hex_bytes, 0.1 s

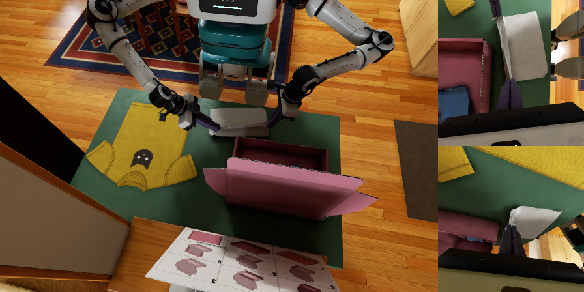R -53 837 550, 67 74 -2, 3 0 100, 2. L 162 830 556, -28 96 1, 2 0 100, 2. Base. Camera 903, -4 87 49, 100 5 0

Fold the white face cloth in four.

80B84F806800800800FF17F585E8148037F8803FFF800800800
